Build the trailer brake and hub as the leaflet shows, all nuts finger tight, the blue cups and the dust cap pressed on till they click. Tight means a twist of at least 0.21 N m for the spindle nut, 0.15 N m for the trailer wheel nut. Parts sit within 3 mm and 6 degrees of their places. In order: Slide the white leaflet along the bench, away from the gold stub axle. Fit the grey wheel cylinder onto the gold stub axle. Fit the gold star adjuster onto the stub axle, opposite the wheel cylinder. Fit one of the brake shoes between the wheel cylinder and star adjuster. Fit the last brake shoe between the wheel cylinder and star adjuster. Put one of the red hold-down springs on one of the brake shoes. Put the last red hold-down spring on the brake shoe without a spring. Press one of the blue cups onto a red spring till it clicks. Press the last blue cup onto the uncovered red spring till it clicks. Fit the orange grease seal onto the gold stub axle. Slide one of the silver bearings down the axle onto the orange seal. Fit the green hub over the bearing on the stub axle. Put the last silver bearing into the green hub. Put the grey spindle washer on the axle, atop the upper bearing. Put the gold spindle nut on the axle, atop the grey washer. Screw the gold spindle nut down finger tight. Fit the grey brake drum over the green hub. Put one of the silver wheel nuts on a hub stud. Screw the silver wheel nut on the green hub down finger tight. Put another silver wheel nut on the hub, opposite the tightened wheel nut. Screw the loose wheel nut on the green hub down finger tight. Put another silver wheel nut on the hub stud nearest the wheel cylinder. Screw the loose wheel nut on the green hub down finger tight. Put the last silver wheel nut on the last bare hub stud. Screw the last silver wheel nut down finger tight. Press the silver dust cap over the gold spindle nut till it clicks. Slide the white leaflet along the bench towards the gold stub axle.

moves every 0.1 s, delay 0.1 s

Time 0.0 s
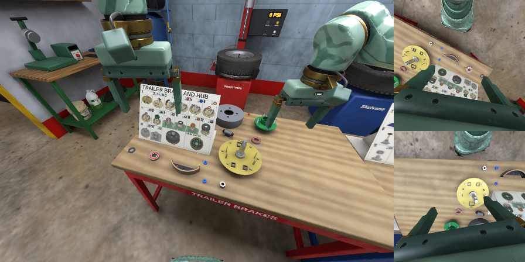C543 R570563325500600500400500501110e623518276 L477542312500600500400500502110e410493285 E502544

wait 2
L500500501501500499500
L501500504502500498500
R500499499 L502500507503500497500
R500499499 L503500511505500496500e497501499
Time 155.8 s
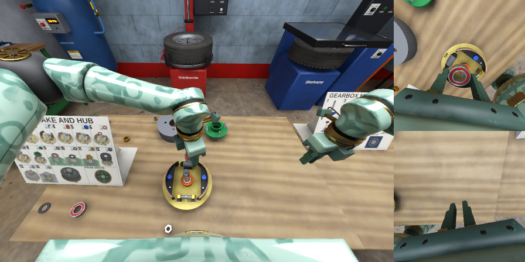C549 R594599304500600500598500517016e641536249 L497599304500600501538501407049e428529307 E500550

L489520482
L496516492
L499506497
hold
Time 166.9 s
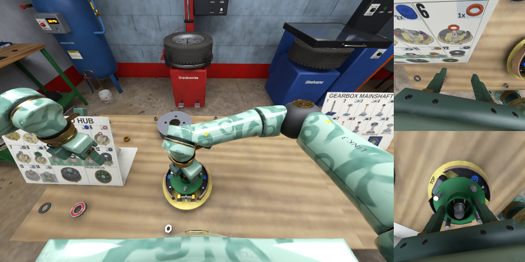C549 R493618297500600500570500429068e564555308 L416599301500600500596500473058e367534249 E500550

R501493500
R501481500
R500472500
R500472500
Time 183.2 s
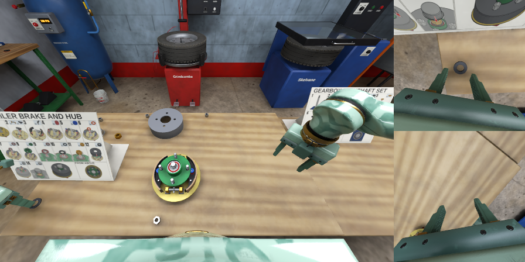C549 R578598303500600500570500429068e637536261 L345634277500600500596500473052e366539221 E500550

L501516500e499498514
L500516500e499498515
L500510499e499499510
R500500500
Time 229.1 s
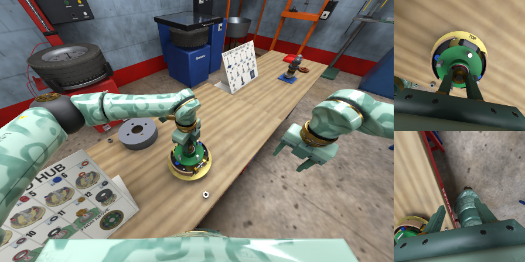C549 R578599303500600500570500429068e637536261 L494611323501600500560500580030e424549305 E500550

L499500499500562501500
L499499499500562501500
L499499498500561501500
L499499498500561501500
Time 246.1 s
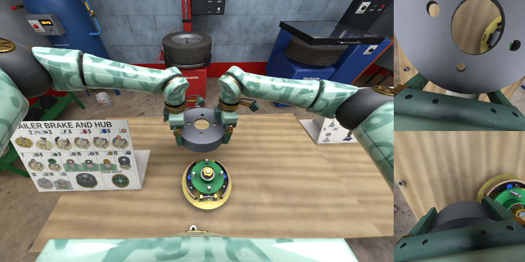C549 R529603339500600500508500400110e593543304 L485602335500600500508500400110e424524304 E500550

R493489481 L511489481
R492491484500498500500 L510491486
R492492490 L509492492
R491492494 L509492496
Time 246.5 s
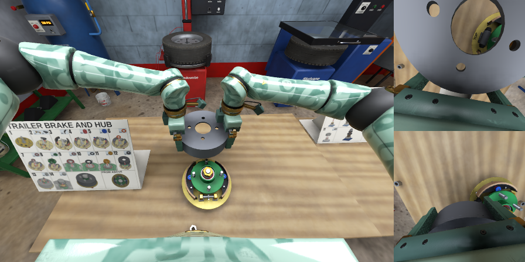C549 R529601333500600500509500400110e596543303 L486600328500600500510500400110e422522304 E500550

hold
hold
R492492491 L509492493501499500500
R493492485501498499500 L510492486
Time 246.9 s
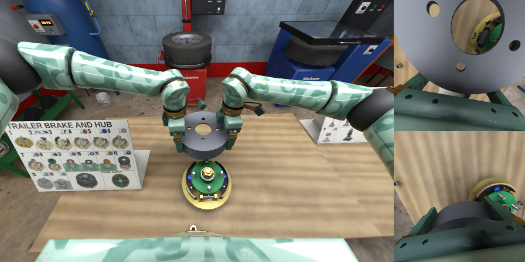C549 R530601331499600499510499400110e597543303 L486600327500600499510499401110e422522304 E500550

R494492479 L511492480501498500500
R495492477501497500500 L511492477501498500500
R494492476 L511492476500498500500
R494492476501498500500 L511492477500498500500
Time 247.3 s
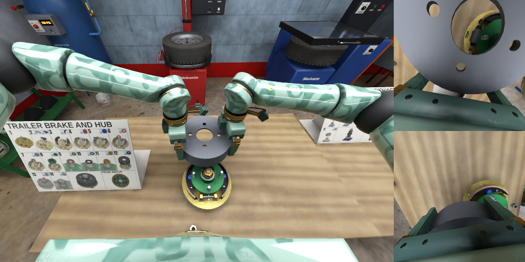C549 R531601325500600500511500401110e600543301 L487600319500600500512500401110e421521303 E500550

R494492477501497499500 L511492477
R494492477 L511492477501498500500
R495493476501498500500 L511492478501498500500
R495493476501498500500 L511493478500498500500
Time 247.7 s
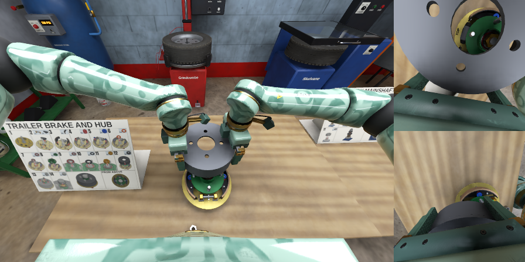C549 R532601317500600500514500401110e603544300 L489600310500600500515500401110e421521303 E500550

R495493476 L511493478500498500500
R494494477501497499500 L511494478
R494498478 L511498479500498500500
R494503480501498500500 L511502481500498500500
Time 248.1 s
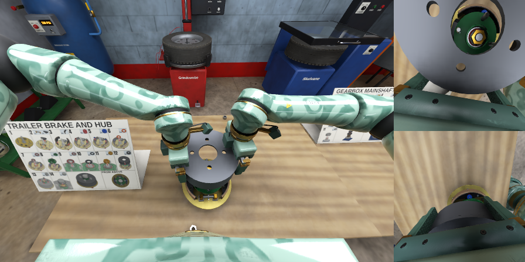C549 R533601308500600500516500401110e605544298 L490600300500600500517500401110e422521304 E500550

R494508484501498500500 L511507487
R493511489 L510511492
R492514494 L509514497
R492515497e491505505 L509515500
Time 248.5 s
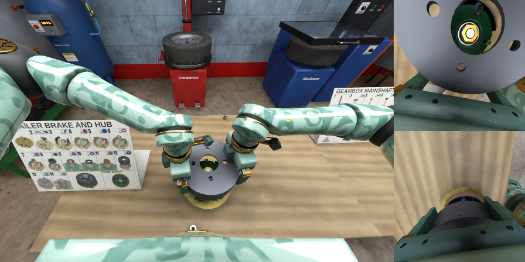C549 R534608302500600500518500402110e606548297 L491607294499600499518499402110e424525305 E500550

R492514498 L509515501501500499500
R492513498 L509514501
R492511497 L509511501
R491507497 L509507501
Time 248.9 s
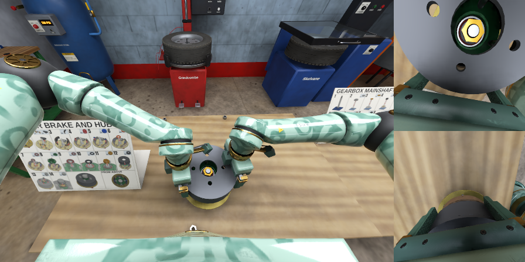C549 R534617302500600500518500402110e606552296 L491616293500600499519499402110e426531306 E500550

R491501498
L509495502
R492493498
hold
R492494497 L509494502
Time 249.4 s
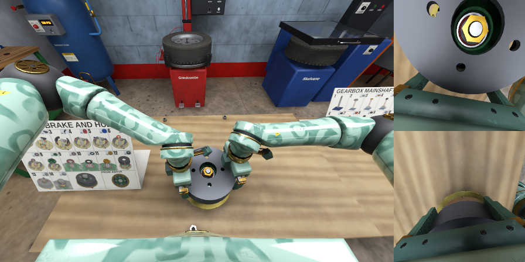C549 R534620302500600500518500402110e606554296 L491618293500600499519499402110e427533306 E500550

R492497497 L509497502
R493501498 L509501502
R493504498501500500500 L509504502
R493505498 L509505502
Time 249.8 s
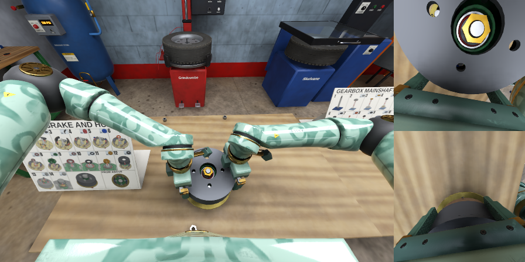C549 R534621302500600500518500402110e606555295 L491620294500600499518499402110e427534306 E500550

R492504498 L508504502
R492503497 L508503502501500500500
R492501497 L508502501
R492501497 L508502501
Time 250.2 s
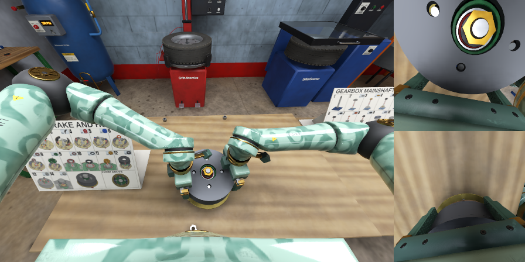C549 R534625303499600500517500401110e606557295 L491623294499600500518500402110e428537307 E500550

L508502501500500499500
hold
hold
R492497497 L508500501
R492495498501499498500 L508497501
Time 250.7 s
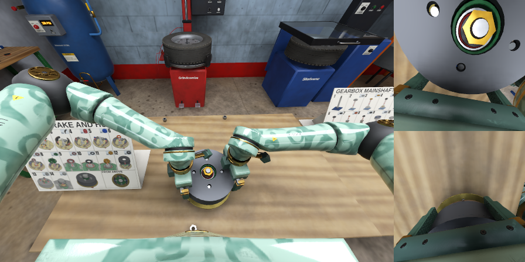C549 R534625302498600500517500401110e606558295 L491623294499600499518499402110e428536307 E500550

R492494499501498498500 L508497501501499499500
R491495500 L508497501501498499500
R491495500501497499500 L507496500501498499500
R491495499 L507496499501498499500e507496501
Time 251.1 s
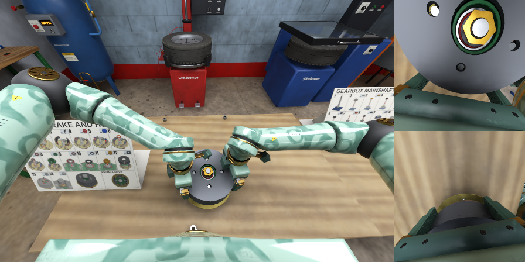C549 R534625302499600500518500402110e605557295 L491623294499600499519499402110e428537307 E500550

R492494497501499499500 L508495501501500499500
R493493495501502499500 L509494502501503500500
R494493494500504500500 L509493504501504500500
R494493496500504500500 L509493506501504499500
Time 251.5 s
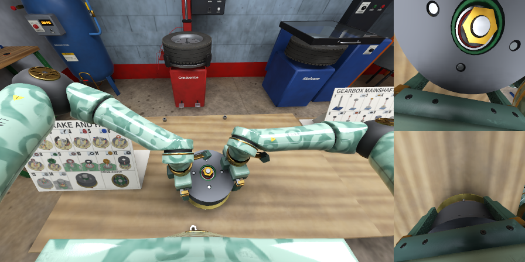C549 R534625302500600500518500402110e605557295 L491624293499600499519499402110e428536307 E500550

R493494498501501500500
R492494500501499500500 L508493503501500500500
R492494500501497500500 L508493501501498500500
L509493500
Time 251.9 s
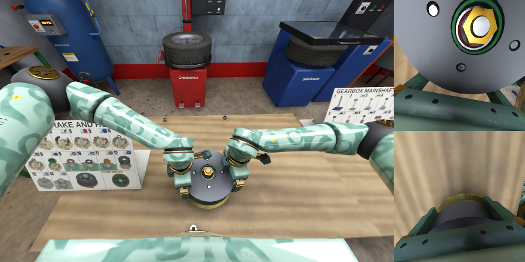C549 R534625302500600500515500401110e606558295 L491624294499600499516499401110e428536307 E500550

R492496498 L509496500
R492498498 L509498501
R492497498 L508497501
hold
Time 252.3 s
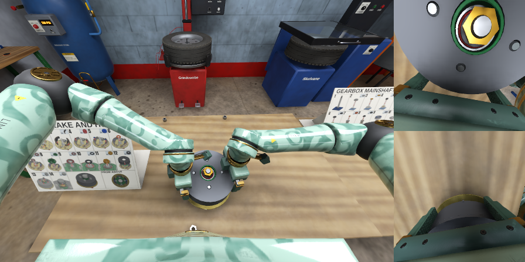C549 R534626302500600500517500401110e605558295 L491625294499600499518500402110e428537307 E500550

hold
R492498498 L509498501
R492502498 L509502501
R491505498 L509504501
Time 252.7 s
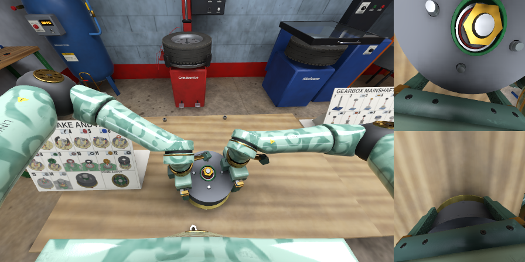C549 R534627302500600500517500401110e605559294 L491626294499600500518500402110e429538307 E500550

R491505498 L509504501
R491504498 L509504501
R491502498 L509502501
R491501497500499499500 L509501501
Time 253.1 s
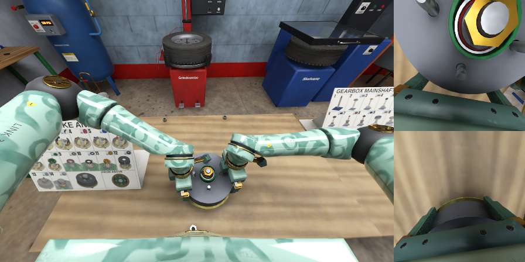C549 R534631302500600501517501401110e605561294 L491630294500600500518500402110e429541307 E500550

L509501501500500500500
hold
hold
R500500499 L500499499
R507496500 L493495498
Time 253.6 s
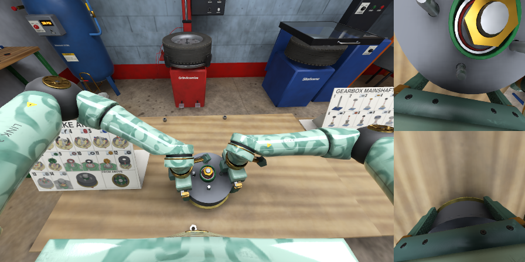C549 R534631303500600501517501401110e605561294 L491630294500600500518500402110e429541307 E500550

R508480500 L492479498
R504464500 L496464499
R502459500 L499459499
R501464499e503477504 L499464499
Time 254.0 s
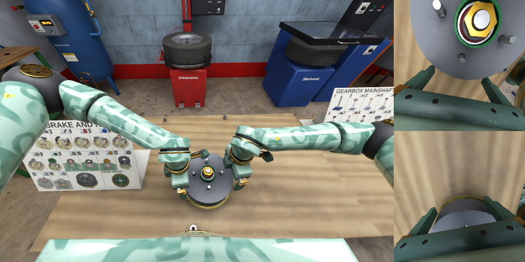C549 R536622303500600501518501402110e607557294 L489620294500600500518500402110e426535307 E500550

R500479499 L499479500
R500492500 L499492500
R500499500
hold
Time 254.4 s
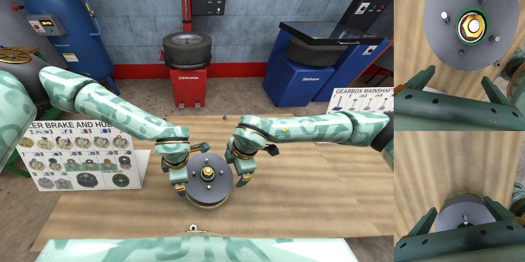C549 R536615303500600501518501402110e608551296 L489613294500600500518500402110e424529306 E500550

R500498499
R500491499
R500484500
R500483500
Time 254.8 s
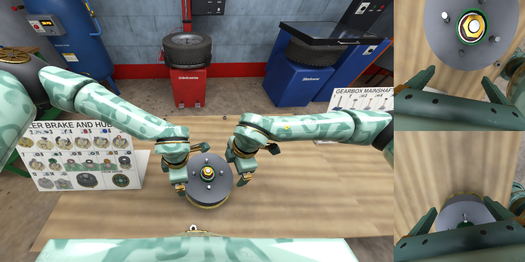C549 R536612303500600501518501402110e608550296 L489613294500600500518500402110e424528306 E500550

R500485500
R500490499
hold
hold
